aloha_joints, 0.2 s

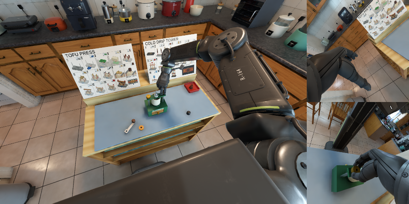R joints 101 27 -138 63 154 -80 -132, 514 -211 978, 0 0 -100, -80 61 0, 17, tips 12 24 104, 20 52 105, 5 55 105, -9 36 47, -18 35 43. L joints 66 125 -59 121 107 -56 1, 325 489 1186, 0 0 -100, -100 0 0, 81, tips 13 10 103, 18 -89 104, 3 -89 105, -11 -90 102, -24 -88 86. Torso joints 805. Base. Head -17 54. Camera 122 -20 1465, 55 -17 -81, -29 -96 0
[1.159, 2.174, -1.022, 2.118, 1.862, -0.975, 0.018, 1.00, 0.013, 0.010, 0.103, 0.018, -0.089, 0.104, 0.003, -0.089, 0.105, -0.011, -0.090, 0.102, -0.024, -0.088, 0.086, 1.760, 0.477, -2.415, 1.106, 2.685, -1.403, -2.306, 0.21, 0.012, 0.024, 0.104, 0.020, 0.052, 0.105, 0.005, 0.055, 0.105, -0.009, 0.036, 0.047, -0.018, 0.035, 0.043, 0.805, 0.000, 0.000, 0.000, -0.299, 0.949]

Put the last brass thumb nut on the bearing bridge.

[1.160, 2.174, -1.024, 2.119, 1.861, -0.974, 0.018, 1.00, 0.013, 0.010, 0.103, 0.018, -0.089, 0.104, 0.003, -0.089, 0.105, -0.011, -0.090, 0.102, -0.024, -0.088, 0.086, 1.751, 0.480, -2.408, 1.105, 2.677, -1.399, -2.305, 0.03, 0.014, 0.038, 0.100, 0.019, 0.045, 0.103, 0.005, 0.047, 0.102, -0.009, 0.036, 0.047, -0.018, 0.035, 0.043, 0.805, 0.000, 0.000, 0.000, -0.298, 0.949]
